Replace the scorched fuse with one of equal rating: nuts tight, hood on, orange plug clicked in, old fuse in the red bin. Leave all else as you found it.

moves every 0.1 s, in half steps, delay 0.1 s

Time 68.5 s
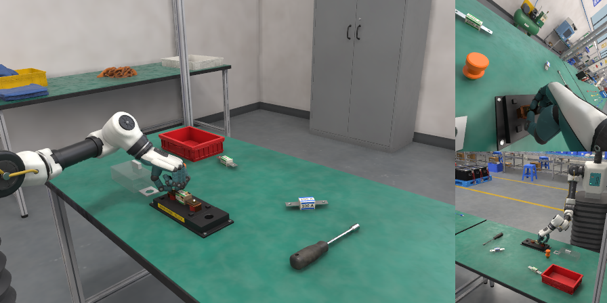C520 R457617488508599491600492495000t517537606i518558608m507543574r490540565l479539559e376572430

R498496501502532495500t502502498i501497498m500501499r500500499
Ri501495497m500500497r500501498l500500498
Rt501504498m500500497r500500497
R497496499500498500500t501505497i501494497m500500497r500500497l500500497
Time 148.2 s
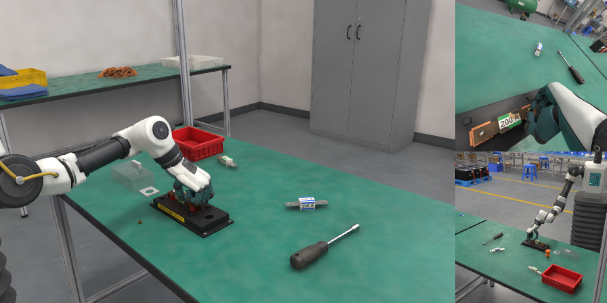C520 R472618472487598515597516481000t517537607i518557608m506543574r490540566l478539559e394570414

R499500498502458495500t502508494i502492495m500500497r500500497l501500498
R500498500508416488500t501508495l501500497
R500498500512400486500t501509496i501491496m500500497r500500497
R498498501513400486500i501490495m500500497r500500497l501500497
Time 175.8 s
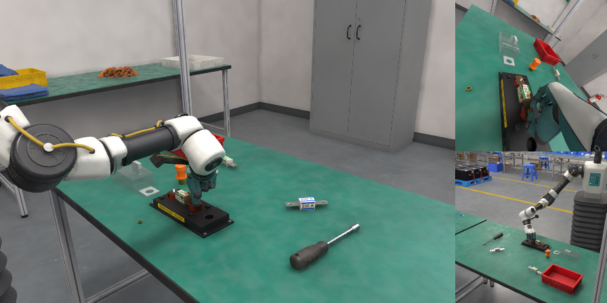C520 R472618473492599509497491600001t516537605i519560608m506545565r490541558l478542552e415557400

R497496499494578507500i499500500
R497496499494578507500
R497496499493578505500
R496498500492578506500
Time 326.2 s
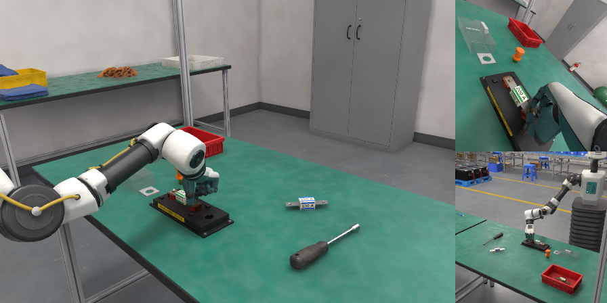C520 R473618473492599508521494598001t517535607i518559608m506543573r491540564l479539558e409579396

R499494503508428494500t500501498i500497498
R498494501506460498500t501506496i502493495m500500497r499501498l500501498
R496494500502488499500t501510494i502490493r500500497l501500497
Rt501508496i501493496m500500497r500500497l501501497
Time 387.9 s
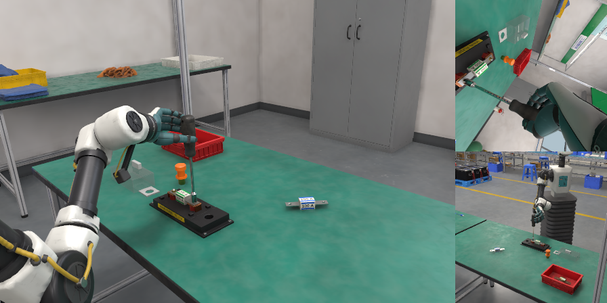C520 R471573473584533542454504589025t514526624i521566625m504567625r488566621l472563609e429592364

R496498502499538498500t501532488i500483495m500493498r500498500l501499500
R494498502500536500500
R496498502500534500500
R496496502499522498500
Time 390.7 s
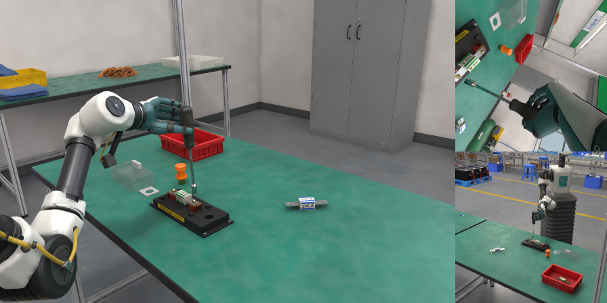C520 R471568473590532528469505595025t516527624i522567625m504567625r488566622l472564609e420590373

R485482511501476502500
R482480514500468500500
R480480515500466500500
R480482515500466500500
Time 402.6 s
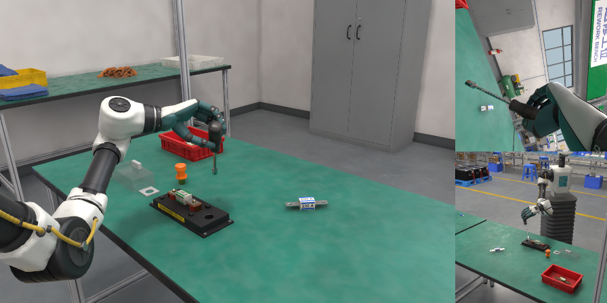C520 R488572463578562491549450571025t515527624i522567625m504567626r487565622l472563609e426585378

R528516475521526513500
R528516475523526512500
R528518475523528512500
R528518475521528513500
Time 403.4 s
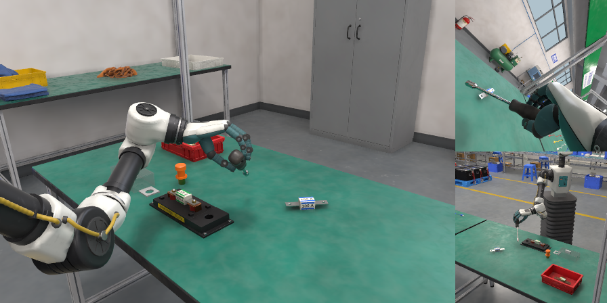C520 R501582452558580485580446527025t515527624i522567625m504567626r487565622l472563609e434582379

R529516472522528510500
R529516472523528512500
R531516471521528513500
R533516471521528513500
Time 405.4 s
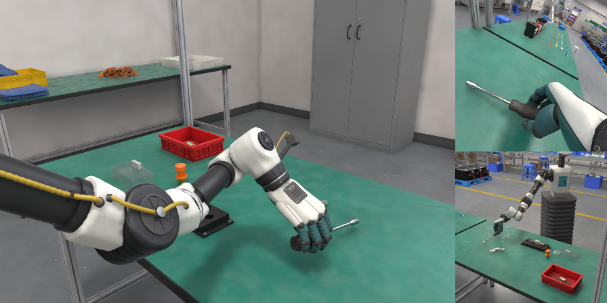C520 R537615423517597516568500427025t515527624i522567625m505567625r487565622l471563609e460570370

R497524497
R497512499m500493498r501496499l500499500
hold
hold
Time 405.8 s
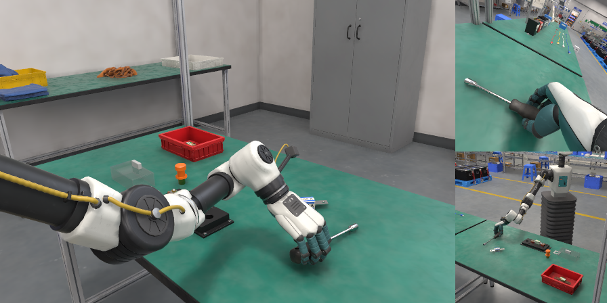C520 R537621423517597516568500427025t515527624i522567625m505567625r488565622l471563609e459571371

R497506497
R497514497
R497510497t502530489l501498499
hold
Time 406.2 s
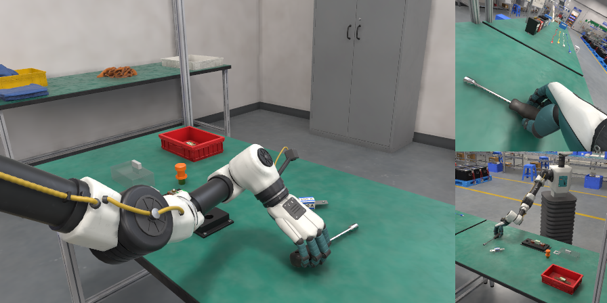C520 R537623423517597516568500427025t515527624i522567625m505567626r488565623l471563609e458571371

hold
Rt500516496i499492498m500496499r500497499l500499500
Rt499500500i500499500m500499500r499500500l499500500
Rt500498500i500502500m500502500r500502500l500503500
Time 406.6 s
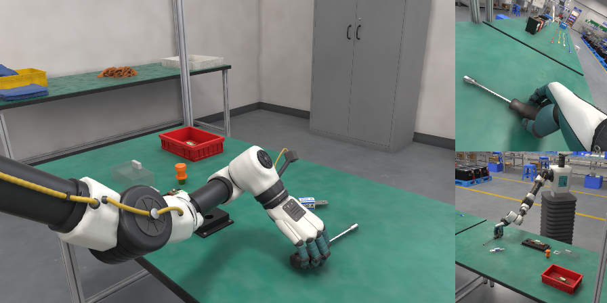C520 R537623423518597517568500427026t515526624i521567625m505567626r488565623l472563609e458571372

Rt500497500i500504500m500504500r500505500l500505500
Rt500491499i500511500m500510499r501512500l499513501
Rt500486499i500514500m500512499r500514500l501514500
Rt500490500i500508500r500512499l500514500
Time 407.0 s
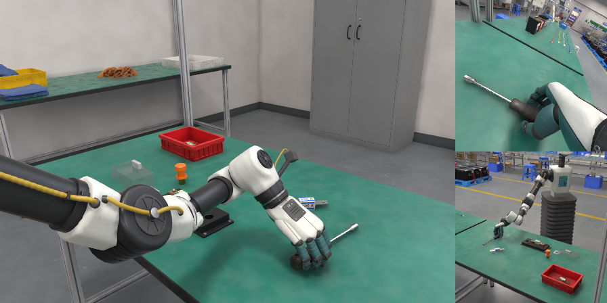C520 R537624423517597516568500427041t515519624i522575625m505574625r488572622l471572609e458571372

R499496498t500497500m499504500r499512499l501507500
Rr499511499l501504500
Rr499507499
Rr500498500
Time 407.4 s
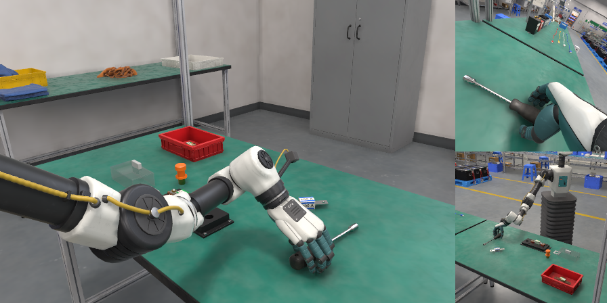C520 R537624423517597516568500427053t515513624i522581625m504580625r487587621l472583609e458571372

Ri499500500r500494501
hold
hold
R498476496r500498500
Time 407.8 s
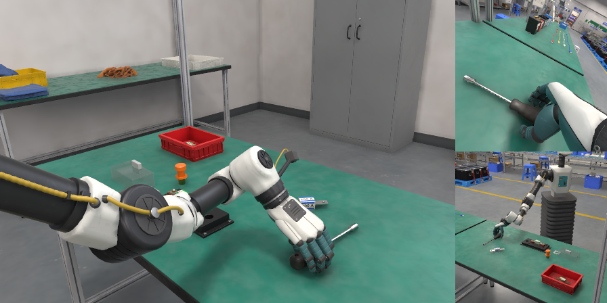C520 R537624423517597516568500427053t515513624i521581625m504581625r487582622l473583609e458571372

R497454497
R495438498502496499500
R493430499504490500500t500494500i500506500m500506500r500506500l500506500
R486420502507480501500t500482500i500518500m500518500r500518500l500515497
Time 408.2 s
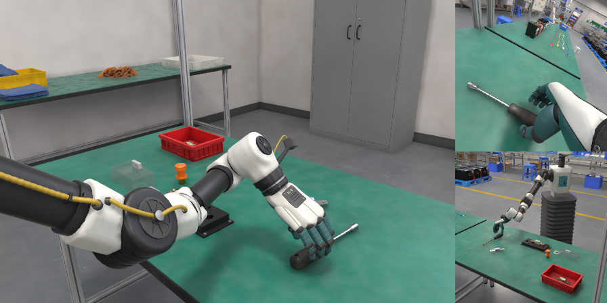C520 R536614424517597518570501429053t515513624i521581625m504581625r487581622l473583609e460571369

R475414507510470502500t500477499i500521500m500523500r500522500l499519493
R457430512512466503500m500518500
R441450519513466505500t500491499i500508499r500508500
R425472528510466504500r500504500l500502499
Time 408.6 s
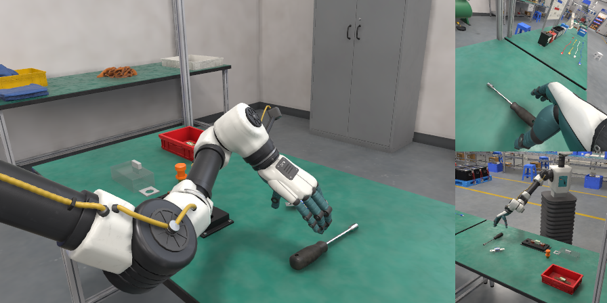C520 R529599426511595528584507446096t515490623i521603625m504605626r487603622l472603603e468570356

R415488534512466503500t500499500
R411496536512464503500
R410498534512464503500
R413498535513466505500
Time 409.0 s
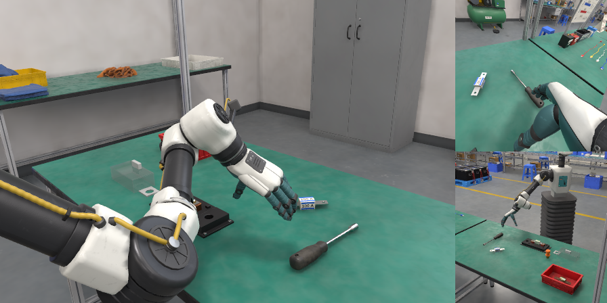C520 R511596434500593538595512471096t515488623i521606624m504606626r487606622l472604602e469572348

R416498533513466505500
R416496533512466503500
R418498533512466503500
R420498532512466503500
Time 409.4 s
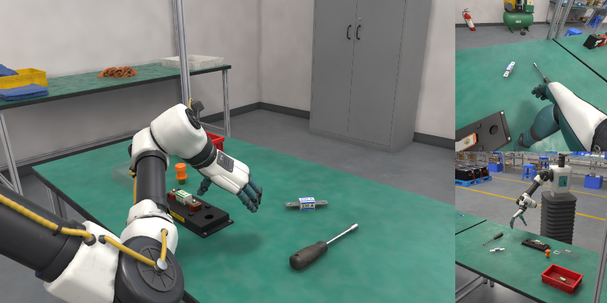C520 R492596442487589544599516497096t515488623i521606624m504606626r487606622l472604602e465577345

R420498532512464503500
R423496533512464503500
R425496532512466503500
R423496533512466503500
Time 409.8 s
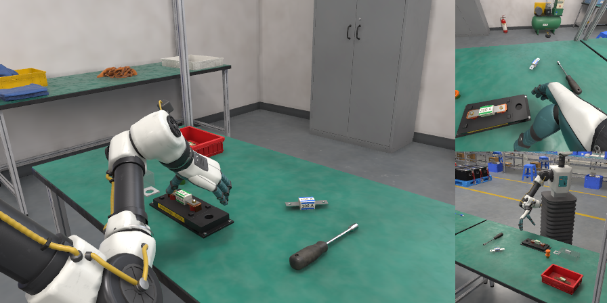C520 R475596449473584547595517525096t515488623i521606624m504606626r487606622l472604602e458583345

R423498533512466503500
R423498533512466503500
R422498531512466503500
R422498531512466503500
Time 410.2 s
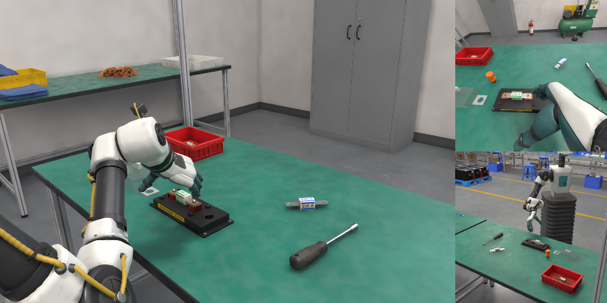C520 R457596457459579545585516550096t515488623i521606624m504606626r487606622l472604602e448589348

R421496534512466502500
R419496534512466502500
R417498535514466503500
R417498535512466503500
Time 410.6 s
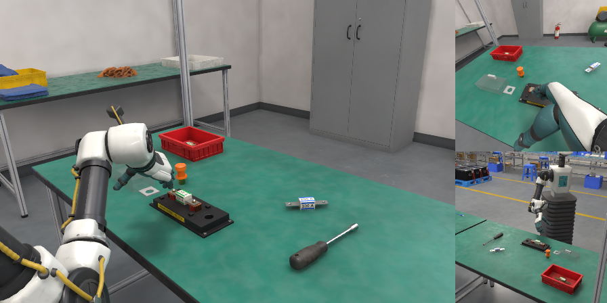C520 R439596464446574540569512572096t515488623i521606624m504606626r487606622l472604602e438593354

R415496536512466503500
R414496537512466503500
R414498537512468503500
R419496534512472502500
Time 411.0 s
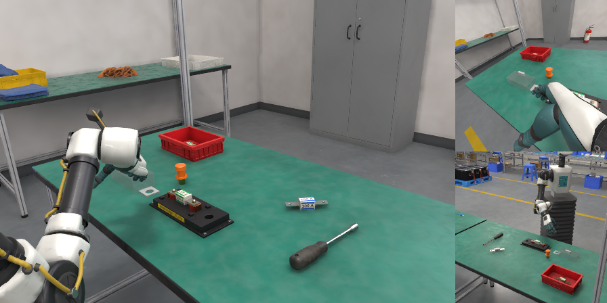C520 R420596472435570531548506588096t515488623i521606624m504606626r487606622l472604602e426594361

R427496529510474502500
R446496521507480501500
R464496513505488502500
R481496506503494501500
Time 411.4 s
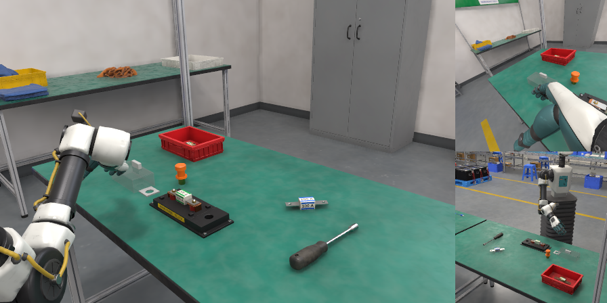C520 R406596478430567523532500595096t515488623i521606624m504606626r487606622l472604602e417592369

hold
hold
hold
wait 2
B503504496
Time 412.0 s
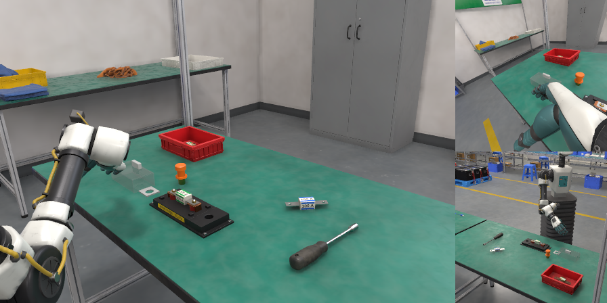C520 R405596479429567522530500595096t515488623i521606624m504606626r487606622l472604602e416592370

B510510490
B517517482
B523523475
B529530469
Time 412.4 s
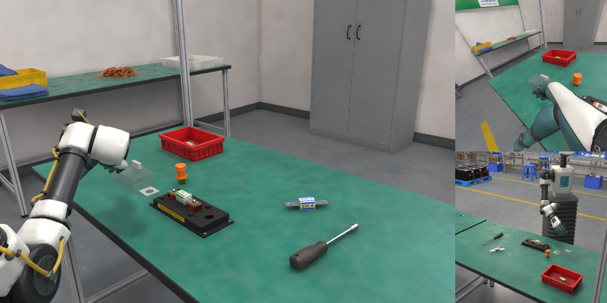C520 R406596482430567525534500594096t515488623i521606624m504606626r487606622l472604602e413592372

B535535463
B540539458
B544543454
B546545452
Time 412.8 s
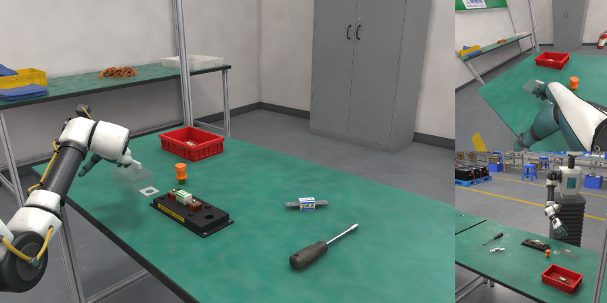C520 R409596493433567533545500589096t515488623i521606624m504606626r487606622l472604602e404592382

B548546450
B550547448
B549546449
B547546450
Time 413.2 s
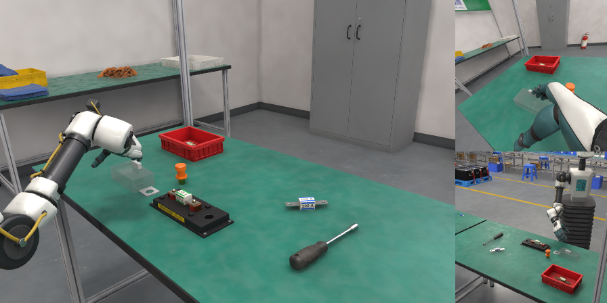C520 R414596507439567543558500582096t515488623i521606624m504606626r487606622l472604602e393592398

B545544453
B541540457
B536535462
B530530467
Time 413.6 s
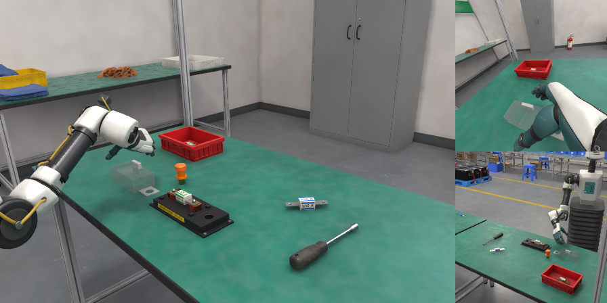C520 R422596519446567551569500573096t515488623i521606624m504606626r487606622l472604602e385592414

B524524474
B519519480
B512512487
B505506494
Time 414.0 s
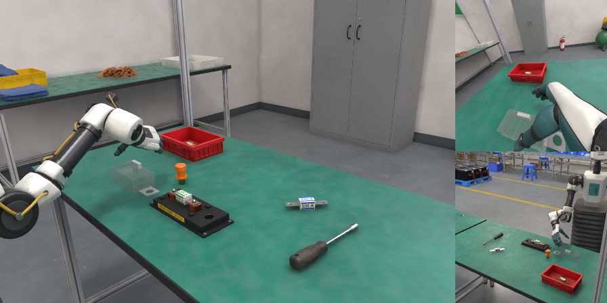C520 R426596524450567555574500567096t515488623i521606624m504606626r487606622l472604602e381592423

hold
hold
hold
hold
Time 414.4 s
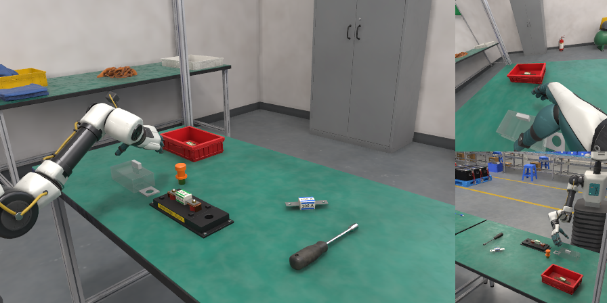C520 R427596523450567555574500567096t515488623i521606624m504606626r487606622l472604602e381592424

hold
R496498502
hold
hold
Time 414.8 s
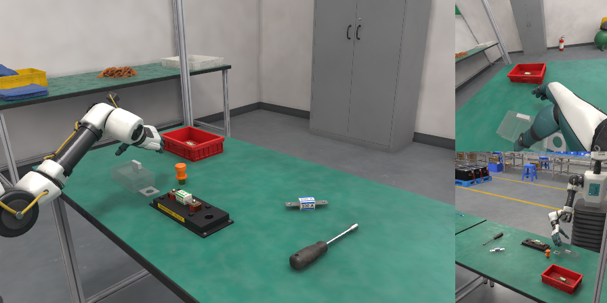C520 R426596524450567555574500567096t515488623i521606624m504606626r487606622l472604602e381592425

hold
hold
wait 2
R491512504
R484532509
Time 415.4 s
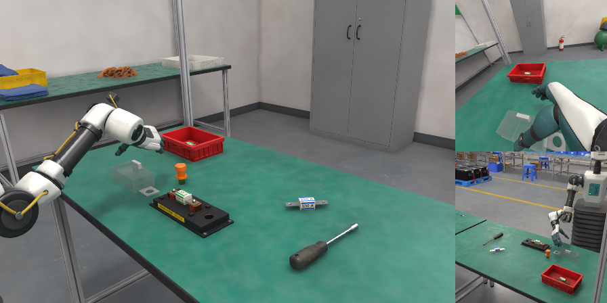C520 R427596524450567555574500567096t515488623i521606624m504606626r487606622l472604602e381592425

R478554514
R473564518
R476560515500502500500
R482548510
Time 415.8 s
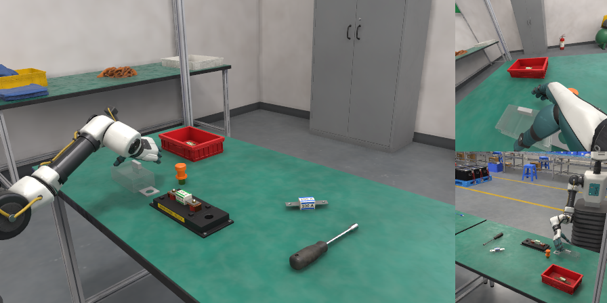C520 R423607527450567555574500567096t515488623i521606624m504606626r487606622l472604602e375593425

R489534505
R494524502
R498520501
R497516499
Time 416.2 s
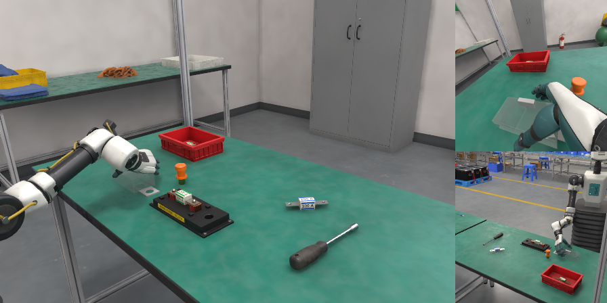C520 R421616529450567556575500566096t515488623i521606624m504606626r487606622l472604602e373594426

R496508500
hold
hold
Rt500504501i500492502m500495500r500495500
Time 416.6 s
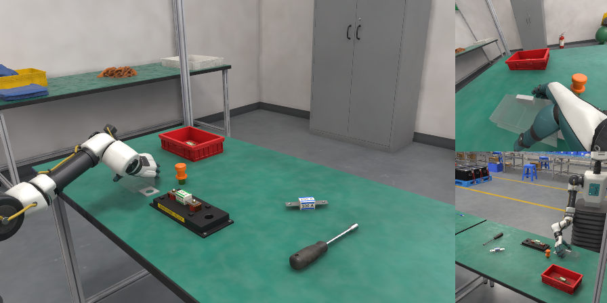C520 R421619529451567556575500566096t515488623i521606624m504606626r487606622l472604602e372594425

Ri500490502
Rt500504501
Rt500506501i500495500m500496500r500496500
Rt500506500i500496500m500496500r500496500
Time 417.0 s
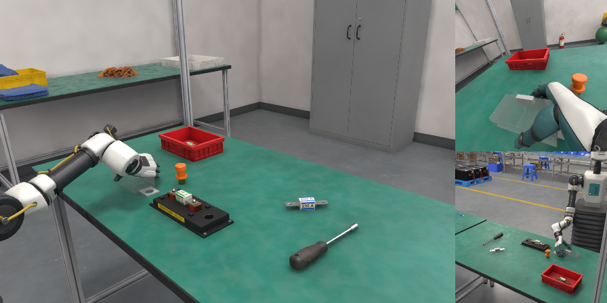C520 R420619529451567556575500566091t515492624i521596626m504601625r487601622l472604602e372594425

Ri500496500m500495500r500496500
Rt500503500i500496500m500495500r500496500
Rt500505500i500496500m500495500r500496500
Rt500505500i500496500m500495500r500496500
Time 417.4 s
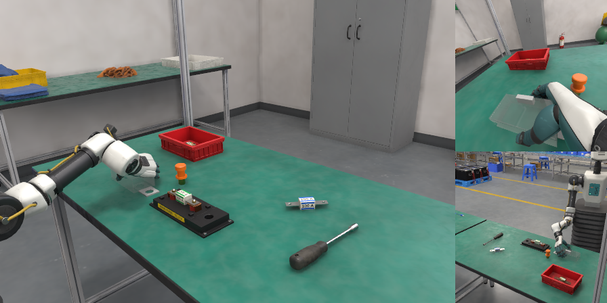C520 R420619529451567556575500566079t515499624i521591626m504595625r487596622l472604602e372594425

Rt500504500i500496500m500495500r500496500
Rt500504500i500501500m500495500r500496500
Rt500499500m500495500r500496500
Rt499500500i501500500m500500499r500495500
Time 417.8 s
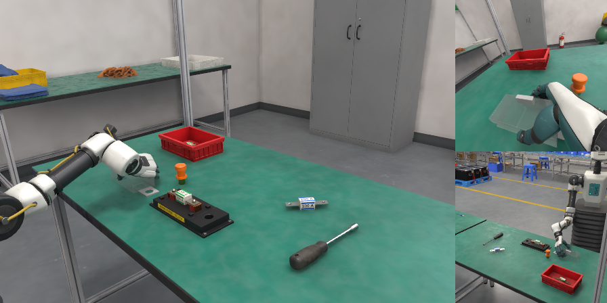C520 R420619529451567556575500566072t515503624i521590626m504589626r488591622l472604602e372594425

Rt500509500i500495500m500498499r500494500
Rt501519500i500491500m500497500
Rt501524499i499489500m500494500r500498500
Rr500497500l500499501
Rt501523499i500488500m500493500
hold
Rl500498501
Rt500523498
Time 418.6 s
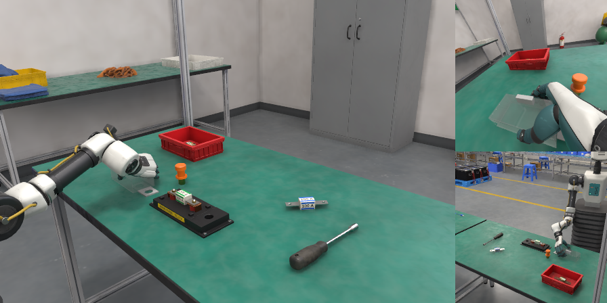C520 R420619529451567556575500566069t516504625i521588626m504588626r487588622l472603603e372594425

R497494499
R497478499t498524498l501498501
R499456498
R504436494
R510424487
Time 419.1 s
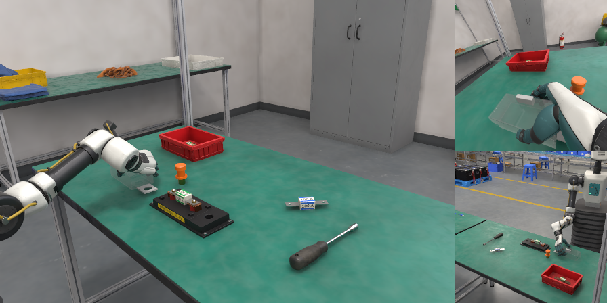C520 R420615528451567556575500566069t517504624i521588626m504587626r487587622l472601604e372594426

R524420475
R537424460
R552452443t496524498l501500500
R562480430
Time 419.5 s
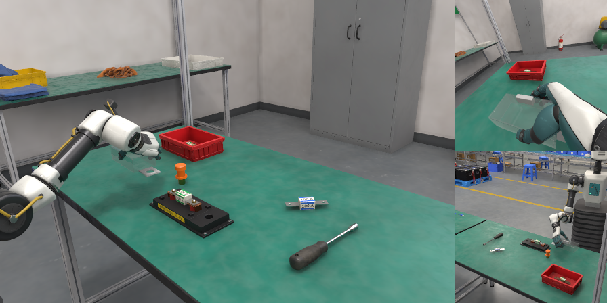C520 R426599523451567556575500566069t517504624i521588626m504587626r487587622l472601604e380593423

R566496424
R566496426m501495499l501501500
R565500427
R566500426
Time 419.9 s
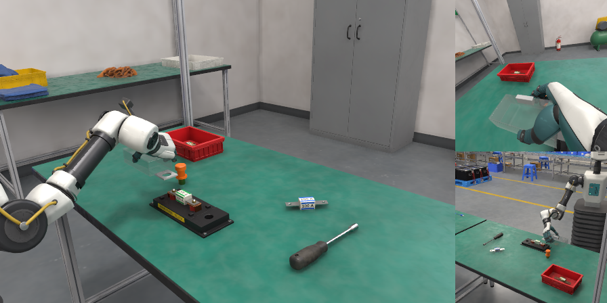C520 R441597507451567556575500566069t515504624i521587626m504588626r487588622l472603603e395590405

R568498425
R568498425
R565500429500498500500
R558502436
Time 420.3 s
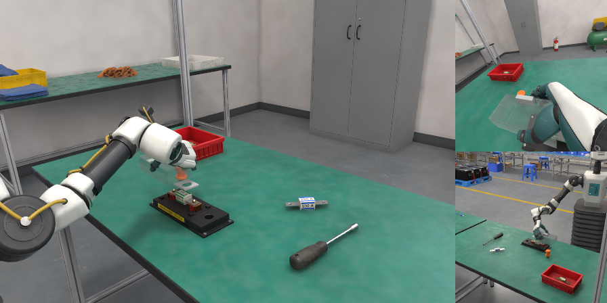C520 R456598491451567556575500566069t515504624i521587626m504588625r487588622l472603603e409580387

R539514455
R521528474
R507532491
R499524498
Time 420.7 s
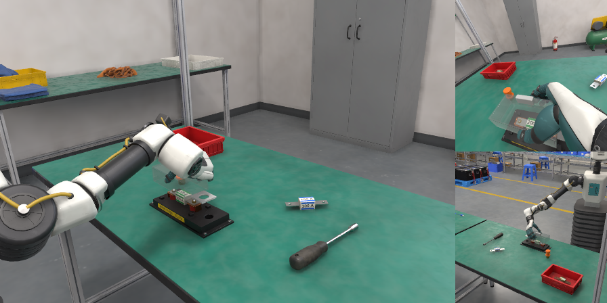C520 R466602481450567555574500567069t515504624i521587626m504588625r487588622l472603603e414574380

R496512500
hold
hold
hold
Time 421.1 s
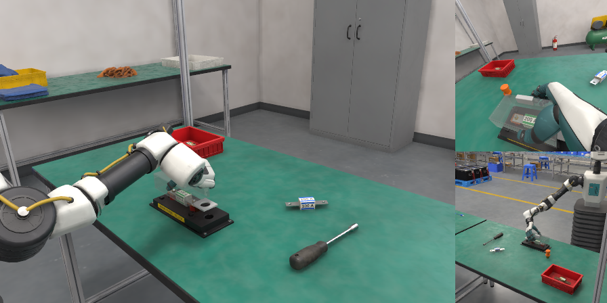C520 R466606480450567555574500567069t515504624i521587626m504588625r487588622l472603603e413575381

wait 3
R501508497499498498500
R503520492499496498500
R503520492
R502516495500498500500
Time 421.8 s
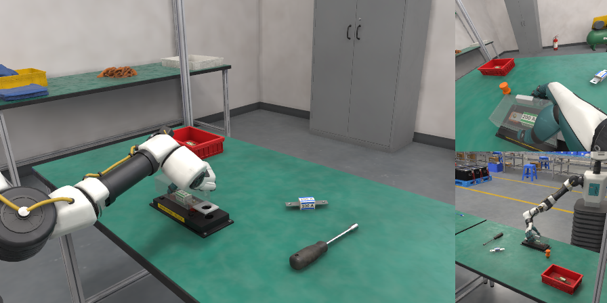C520 R466608479450567554573500568069t515504624i521587626m504588625r487588622l472603603e413575382

R501512497t499524499m500495500r501497500l501501499
R497508499
R498506501
R497506499
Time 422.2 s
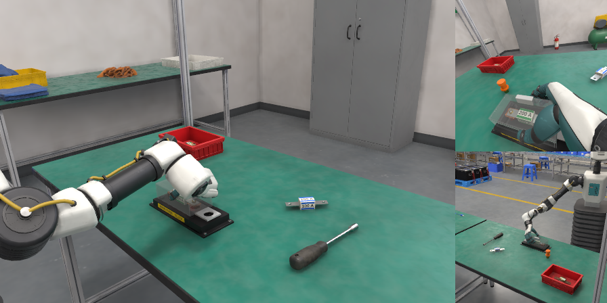C520 R467612479449567554573500569069t515504625i521587626m504588625r488588622l472603603e413576383

R497502499
hold
hold
Rt499512500i500495500m500497500r500499500l500501500
Rt499500500i500499500m500499500r500499500
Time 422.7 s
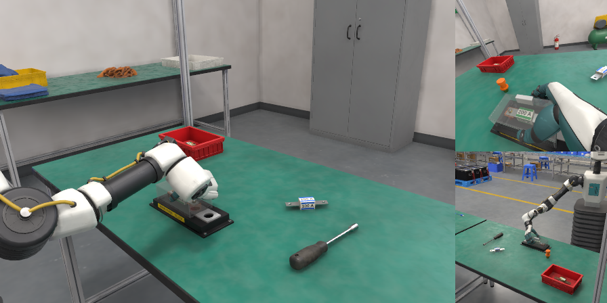C520 R467613479449567554573500569069t516503625i522587626m504588625r488587622l473603603e412576383

Rt500498500i500502500m500502500r500502500l500502499
Rt500496500i500504500m500504500r500504500l500502499
Rt500491500i500512500m500513500r500509499
Rt499487498i500517498m500517499r500517500
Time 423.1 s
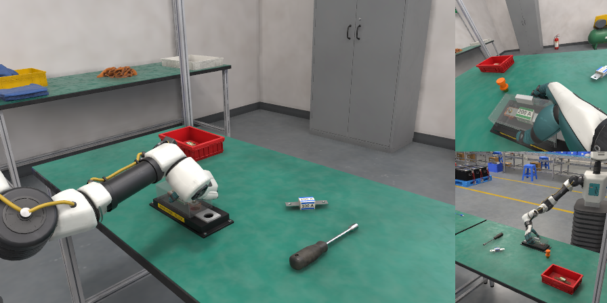C520 R467613479449567554573500569074t516501625i522590626m504590626r488589622l473605602e412576383

Ri499512498m500513499l500499500
Rm500506500
Rl499500500
Rr499501500
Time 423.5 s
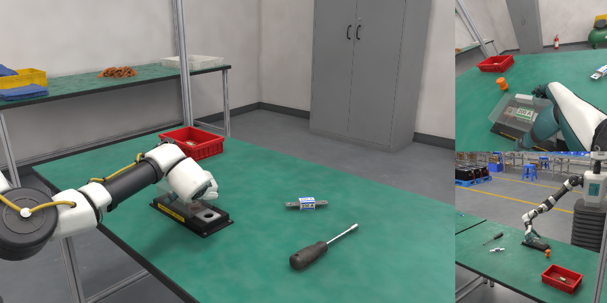C520 R467613479449567554573500569096t515488623i521606624m504606625r488606622l473604602e412576383

hold
Rl500499501
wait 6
Rl500501500
hold
hold
hold
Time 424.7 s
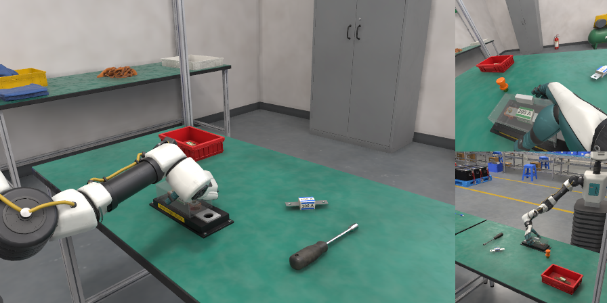C520 R467613479449567554573500569096t515488623i521606624m504607626r487607622l472605602e412576383

hold
hold
Rl500502499
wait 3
Rl500499500
hold
hold
Rl500498501
